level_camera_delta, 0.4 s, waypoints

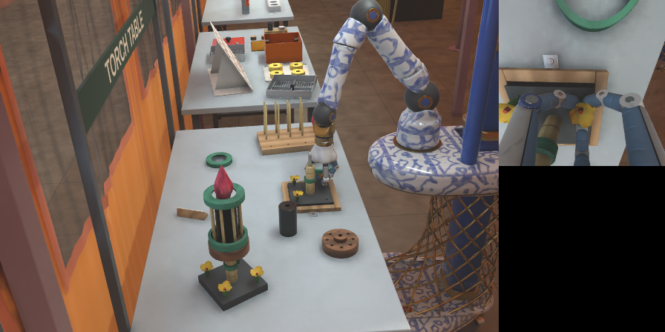R 194 953 1570, -1 100 1, 89 1 -46, 8, tips 0 -14 132, 11 5 132, -8 5 132. Base. Camera 985, -3 49 87, 100 6 0

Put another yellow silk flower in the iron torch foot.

R500500500500500500501t500499500i501501500m499500500
